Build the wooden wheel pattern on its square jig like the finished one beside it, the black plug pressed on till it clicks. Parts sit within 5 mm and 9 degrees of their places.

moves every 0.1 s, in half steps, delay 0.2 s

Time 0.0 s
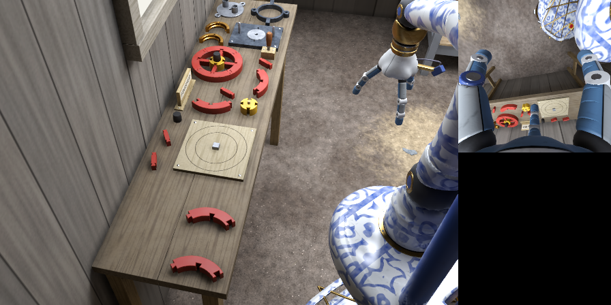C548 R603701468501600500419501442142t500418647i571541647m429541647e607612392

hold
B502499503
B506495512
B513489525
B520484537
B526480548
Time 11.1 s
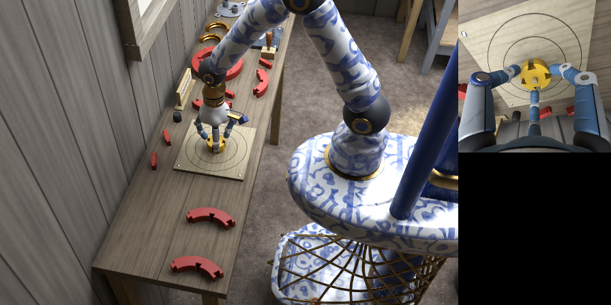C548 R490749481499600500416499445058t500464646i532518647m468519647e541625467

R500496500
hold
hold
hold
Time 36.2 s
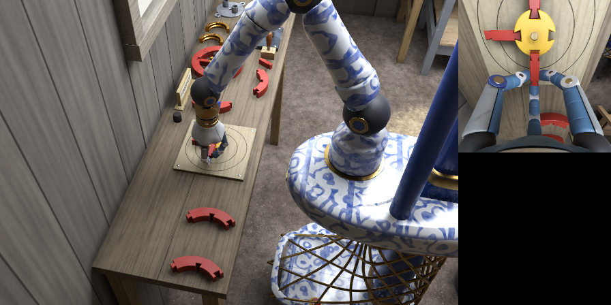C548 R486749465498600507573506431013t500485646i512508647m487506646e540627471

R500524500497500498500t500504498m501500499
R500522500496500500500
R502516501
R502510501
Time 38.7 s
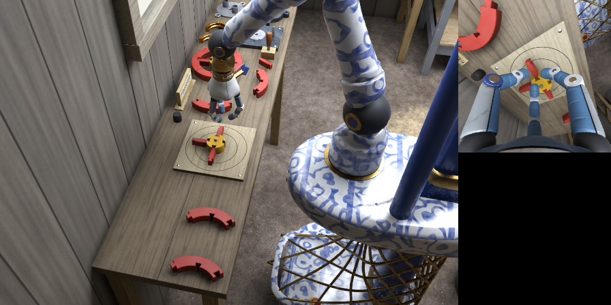C548 R497737498499600503525503403025t500480647i518510647m483510646e555621476

R544498626500562500500
R544500626500562500500
R544500626502564501500
R544504626502564501500
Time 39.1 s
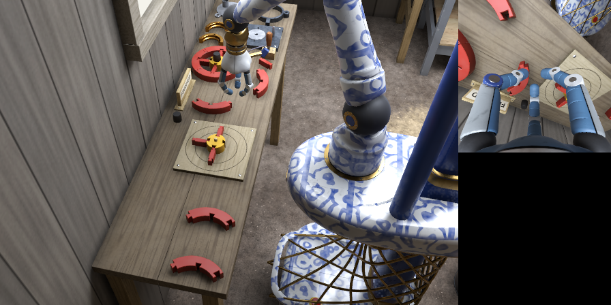C548 R507736525500600502478502402025t500480647i518510647m483510646e558623484

R544508626499564502500
R542512625499562502500
R542514625502562501500
R542520625502562501500
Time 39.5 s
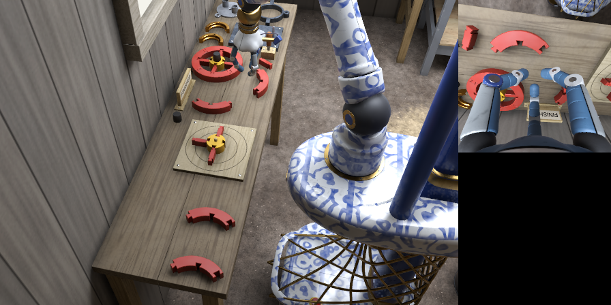C548 R517737551499600501436500423025t500480647i518510647m483510646e558629495

R541528619500560500500
R536536600500550500500
R525538575502538501500
R514532543503522499500
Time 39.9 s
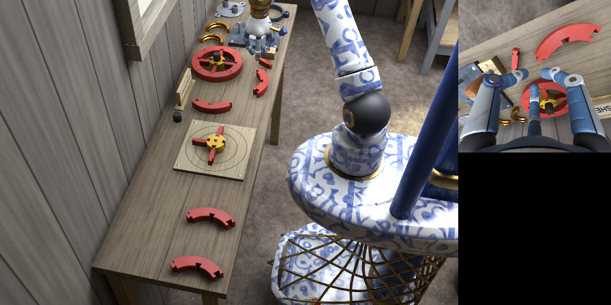C548 R526742577500600500409500459025t500480647i518510647m483510646e557642509

R505524519502510501500
R500512504
R499504502
hold
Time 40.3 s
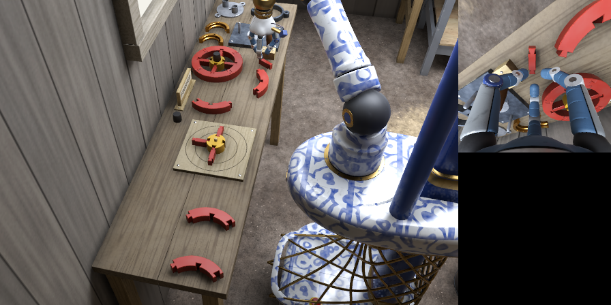C548 R529748585499600500404499472025t500480647i518510647m483510646e557651516

R498500499
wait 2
R502504501
R503510502
R505516503
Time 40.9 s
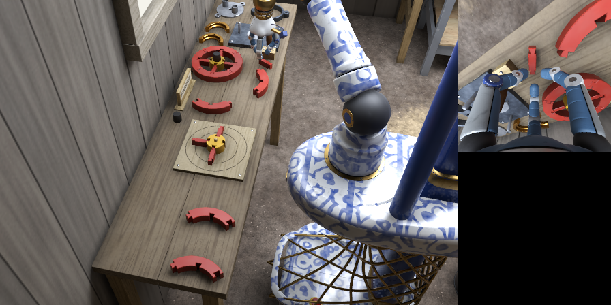C548 R529749585499600501404499472025t500480647i518510647m483510646e557651517

R503518502
R502522501
R501526498
R501522498
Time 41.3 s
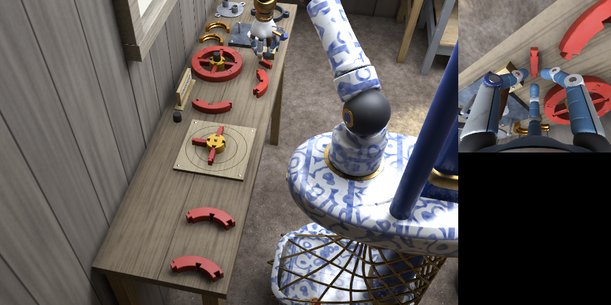C548 R530751586499600501404499472025t500480647i518510647m483510646e557653518

R500514500
hold
R500502500
hold
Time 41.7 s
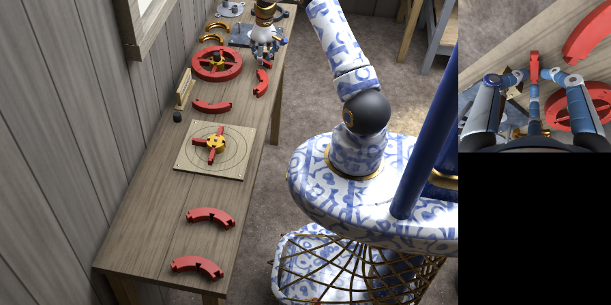C548 R530756586499600501404499472025t500480647i518510647m483510646e557655519

hold
Rt500505500i495497500m504498500
hold
Rt500505500i495497500m504498500
Rt500505500i494497499m504498500
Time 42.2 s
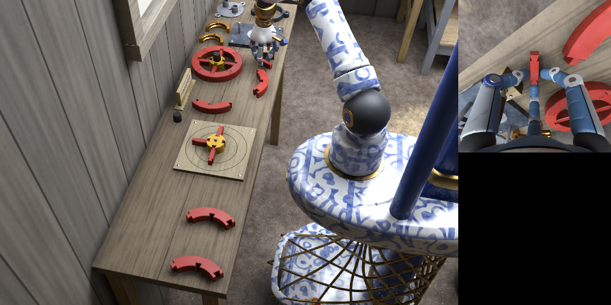C548 R530756586499600501404499472021t500482647i516509647m484509647e557655519

Rt500501500i498499499m501500500
Rt500504498i494496496m505497497
Rt500505497i492495495m507496496
Rt500506497
R501490498501502498500t500507497i493495497
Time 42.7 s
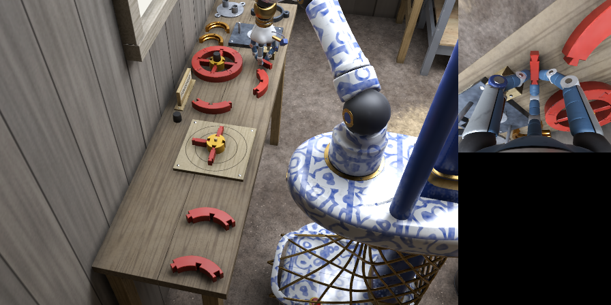C548 R530756586499600501404499472015t500484647i513508647m486508647e556655519

R500472496501504498500
R494456478500516500500i494494497
R488446449499534502500
R482448420499554502500
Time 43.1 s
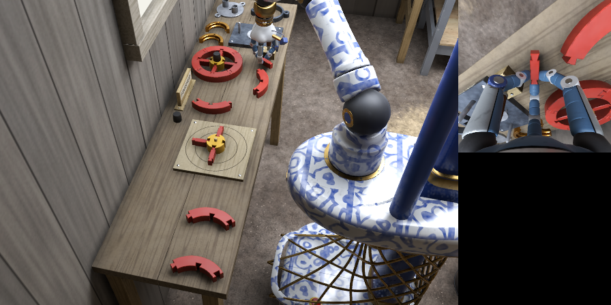C548 R530754585500600501404500473013t500485646i512508647m488507646e556653518

R478456399499568502500
R477466386497578501500i493493496
R474474383497582501500
R474480383497582501500
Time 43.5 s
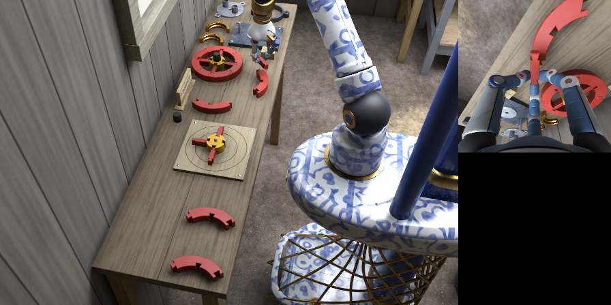C548 R526744570498600502400498509013t500485646i512508647m488507646e554639505

R475484381496582500500
R476488379495582501500
R474492378496582502500i494492496m505498498
R473494380497582501500
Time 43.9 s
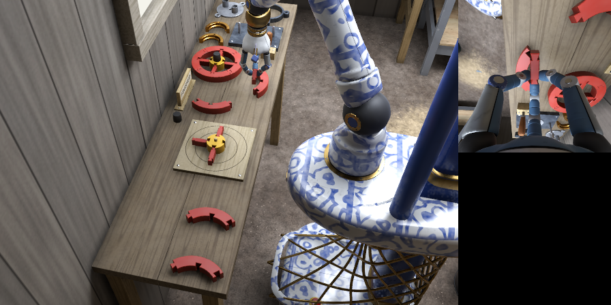C548 R521739545498600502423497564013t500485646i512508647m488507646e552627487

R473496380497582501500
R475500381496582502500
R476502379496584502500
R475504381495584501500
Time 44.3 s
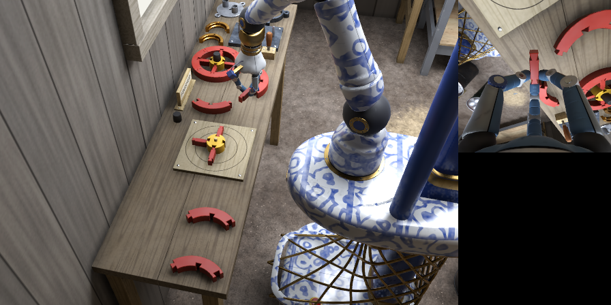C548 R515738520498600503472497596013t500485647i513507647m488507646e552620470

R473508384495580501500
R476512395497574501500m503498499
R481514410497564501500
R487516432497548501500
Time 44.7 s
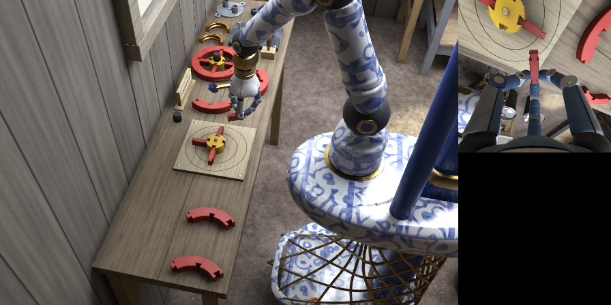C548 R509739494497600502532499595013t500485647i513507647m489507646e554617458

R491516453497534501500
R493514473499520502500
R496512486499510502500
hold
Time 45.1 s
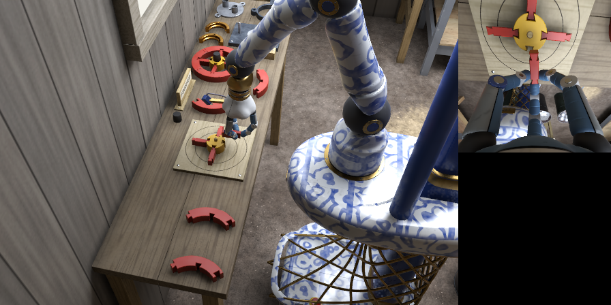C548 R506742479497600502564500577013t500485647i513507647m488507646e553618451

R501502498
hold
hold
hold
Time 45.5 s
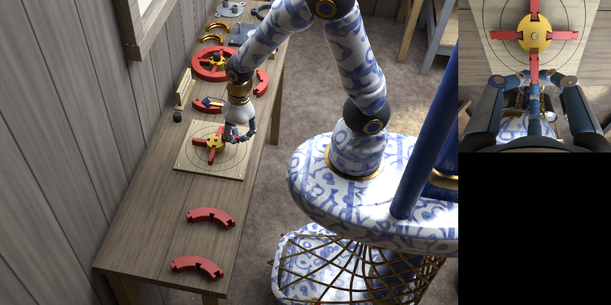C548 R506744477497600502567501574013t500485647i513507647m488507646e552618450

hold
R500506500501502498500
R501512498500506496500
R501514498
R500512500
R500510500
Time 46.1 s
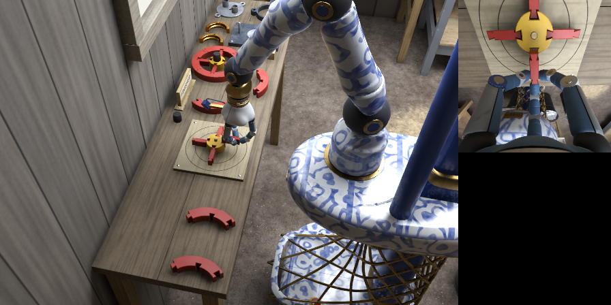C548 R506746477499600502569499572013t500485647i513507647m488507646e550619450

R500508500
hold
hold
hold
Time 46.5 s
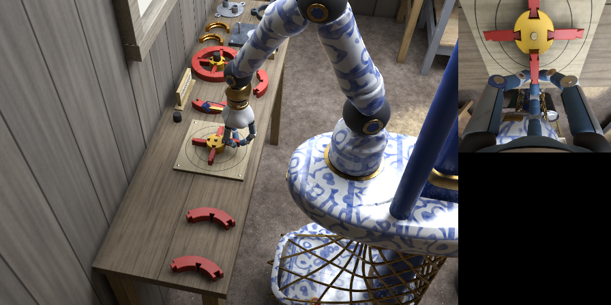C548 R506748477499600502569499572013t500485647i513507647m488507646e548620450

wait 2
R500510500
R500522500m502498499
R499526502
R499522502
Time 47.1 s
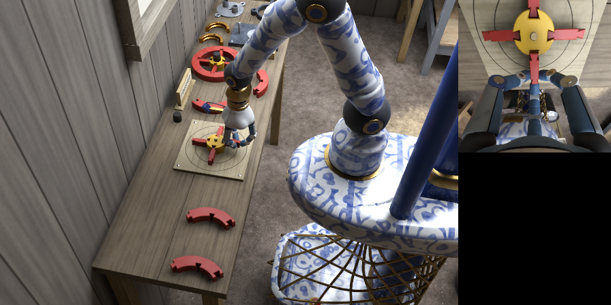C548 R506749477499600502569499572013t500485647i513507647m488507646e547620450

R500516500
R500510500
R500504500
hold
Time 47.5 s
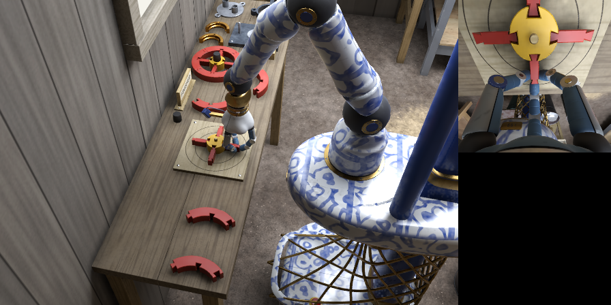C548 R506754477499600502569499572013t500485647i512507647m488506646e543622451

hold
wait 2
R503506499500500507500
R504510500500500512500
R504508500501500510500
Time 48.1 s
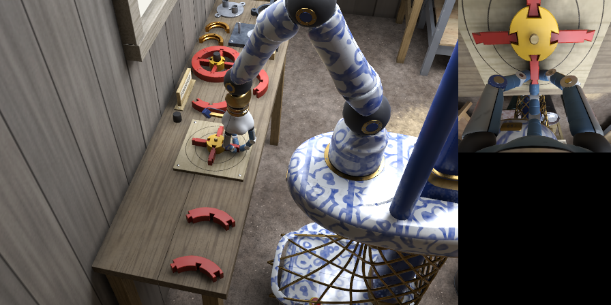C548 R506754477498600502569500572013t500485647i512507647m488506646e543622451

hold
hold
hold
hold
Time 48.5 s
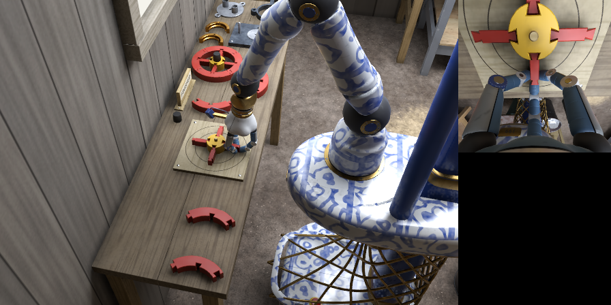C548 R506755477492600503569503572012t500485646i512507647m489506646e544622453

R500486500
R500468500
R500458500i495493497m501500500
R500462500t500505498i496494497m500501500
R503476499504500505500
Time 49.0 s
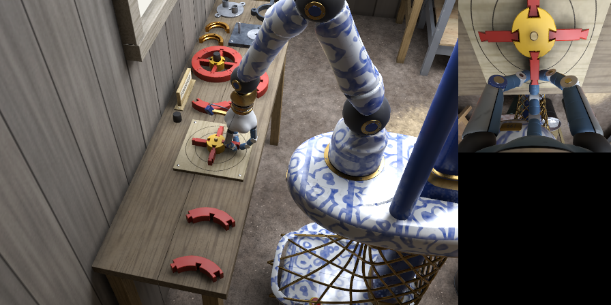C548 R506751477492600503569503572012t500485646i512507647m489506646e547620452

R505490499509500512500i495494497
Rt500504498i495495497m503499498
hold
Rm501499499
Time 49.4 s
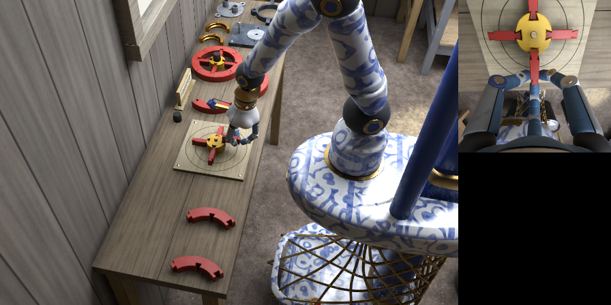C548 R507746477487599506569505572013t500485647i513508647m488507646e554617451

Rt500505498
hold
Ri495494497m501499500
hold
hold
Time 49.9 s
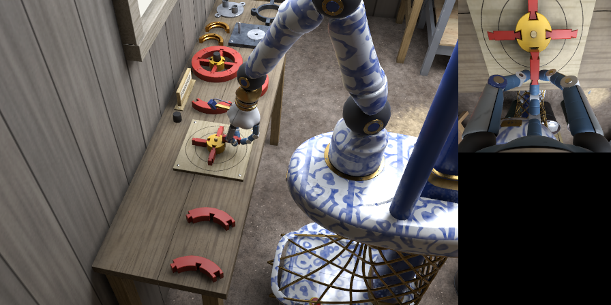C548 R507746477487599507569504572012t500485647i513508647m489506645e554617450

R500504500498498496500m502500499
R497508501497496494500
R496510502497498494500
R497510501
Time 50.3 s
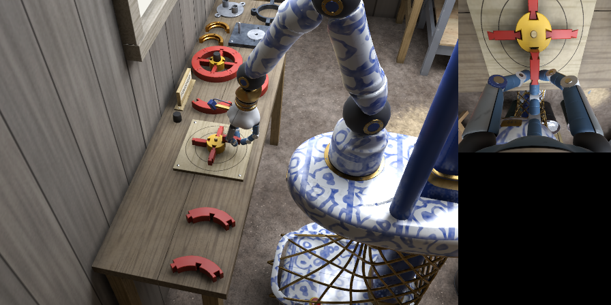C548 R507747477488599506568504573012t500485647i513508647m489506646e554617451

R500506500
R500504500
hold
hold
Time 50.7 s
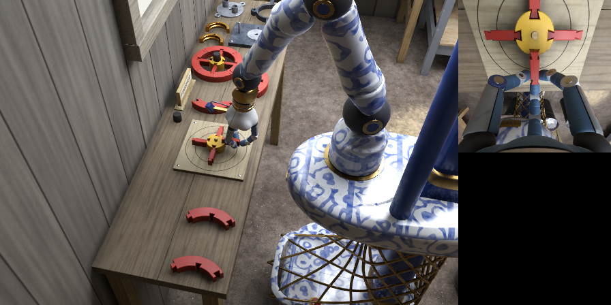C548 R506749477491599504568503573012t500485647i513508647m489506645e551619451

R500500500
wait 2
R500510500m501499500
R500520500
R500524500
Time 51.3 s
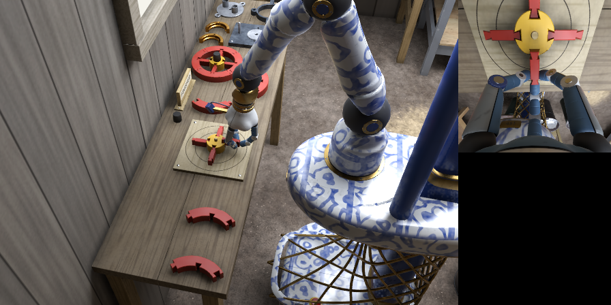C548 R506749477490599504568503573012t500485647i513508647m489506645e550619451

R500522500
R500516500
R500510500500502500500
R500504500
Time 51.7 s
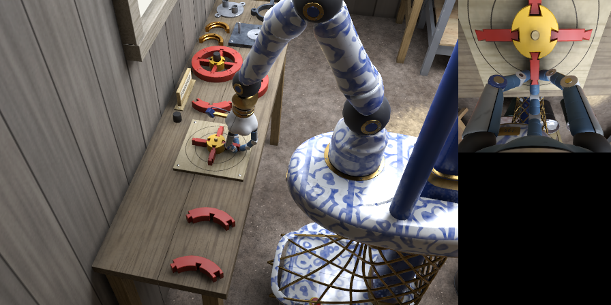C548 R506754477491599505568503573012t500485647i513508647m489506646e546621452

R500502500
Rt500506498m502498499
Rt500506497
Ri494493496m503498498
Rt500506497
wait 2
Rt500503499i497496499m501499500
R500498500t500499500i499500500m500500501
Ri501500500m499501500
R498496499t500498500i501501500m499501500
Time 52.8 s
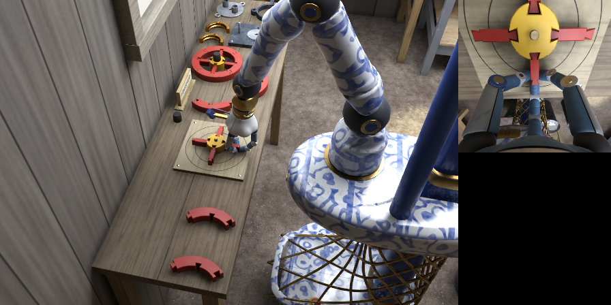C548 R506755477491599505568503573012t500485646i513508647m489506645e545621453

R498482499i502501499m498501499
R497464494500496500500t500497500i503501500m497502500
R486454469499486497500t500492500i508504500m491505501
R472456437500474496500t500488500i511506500m487507501
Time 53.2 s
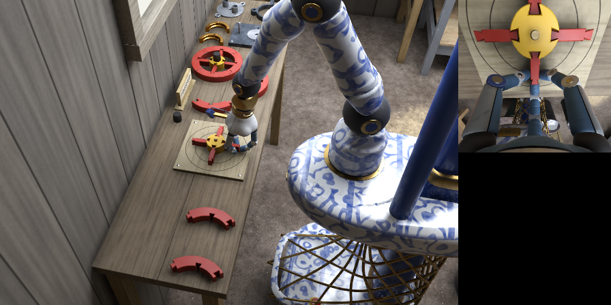C548 R506753477491599505568503573016t500483647i514509647m488507646e546621452

R460466407501460494500
R452476388502452492500t500494500m493504500
R448486379501448491500m496502500
R448496376500448493500
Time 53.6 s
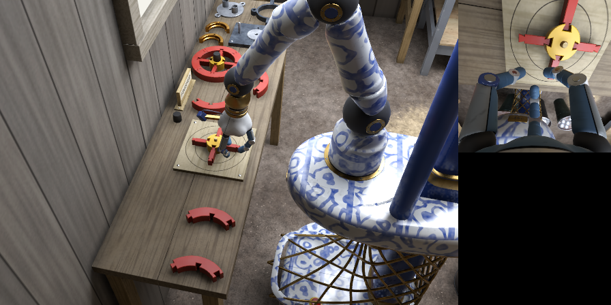C548 R501745465492600504554501584037t500472647i523514647m478513646e552618446

R448506379497448494500
R451514383497448494500
R456522397496456495500
R467526422497466498500
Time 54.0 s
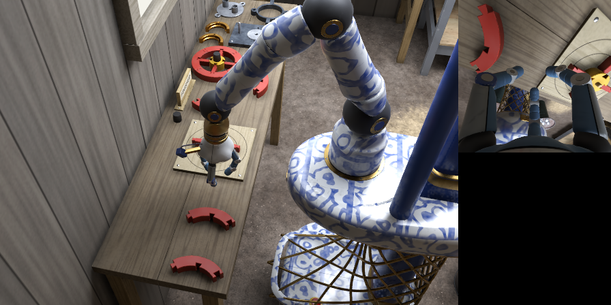C548 R490743439497600503519498598043t500470647i525515647m474515646e547621437

R479526453497480498500
R490522478497490501500
R497512494
R500504500
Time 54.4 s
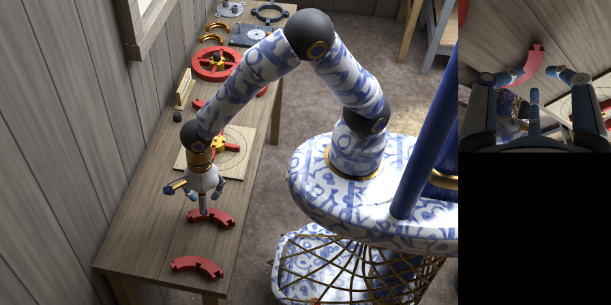C548 R483748422500600502493498600044t500470647i526515647m474515646e539628430

hold
hold
hold
R499510502500502500500
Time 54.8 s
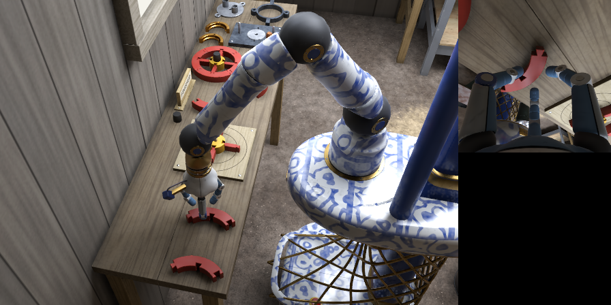C548 R482750421500600501492499600044t500470647i526515647m474515646e538628430

R498522503500504500500
R498528503
R502528501
R502522501
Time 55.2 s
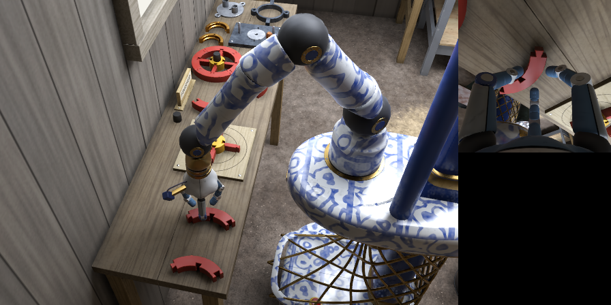C548 R482752422500600501493499600044t500470647i526515647m474515646e536630429

R500516500
R500508500
hold
hold
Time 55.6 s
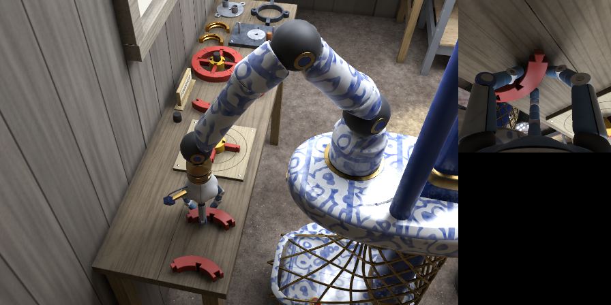C548 R482757422500600501493499600044t500470647i526515647m474515646e534632428

Rt500503500i497498500m502499500
Rt500505500i496497500m504498500
Rt500505500i496497500
Rt500505500i495497500m504498500
Rt500500499i499500500m504498500
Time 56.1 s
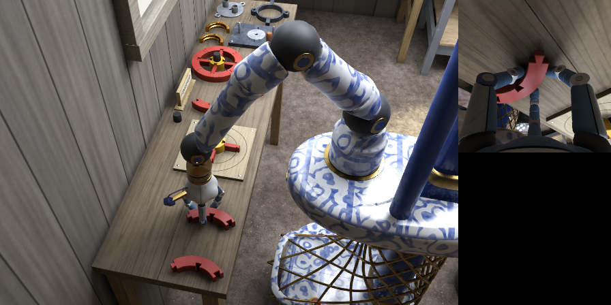C548 R482757422500600501493499600040t500473647i524514647m475514646e533632428

Rt500503499i496498499m503498499
Rt500507497i493495496m506496497
Rt500511496i489492494m509494495
R501496503i491493495
R503482506500504500500i494493497m506494497
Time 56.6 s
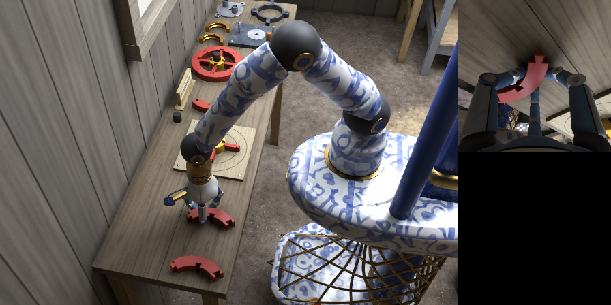C548 R482757422499600501493499600033t500474647i520513646m480513646e533632428

R507466516500512500500i496493498m504493498
R519454539500530500500
R530450564500546500500
R539456583499560502500i498492498m504492497
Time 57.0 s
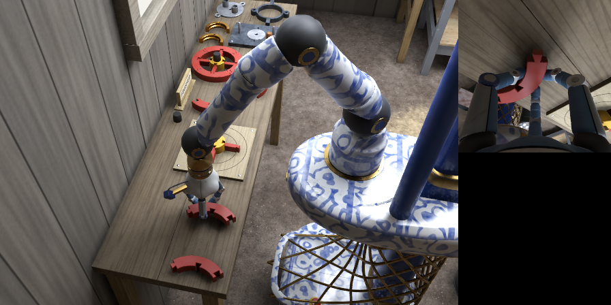C548 R483753424499600501500499600030t500475647i517512645m482513645e536630429

R545468594499568502500
R546478599499572502500
R545484601500572500500m503492498
R546488599500572500500
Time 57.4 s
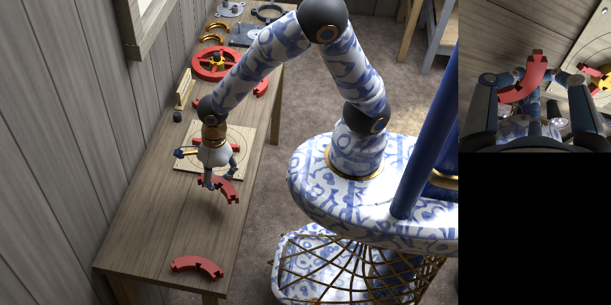C548 R492744442498600500544501590030t500474647i517511645m482512645e546622436

R546494599499574502500
R547500602499574502500i499493498m502492498
R546504599497572501500
R542510590498566499500
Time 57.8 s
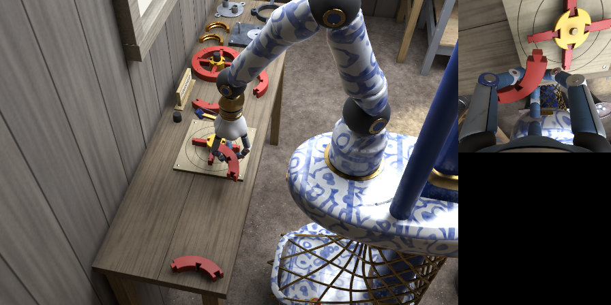C548 R502743463496600500584504555030t500474647i517511645m481512645e552618443

R536516577500554500500
R522518553500536500500t500511496i500492499m502492498
R512516528500520500500
R503510511
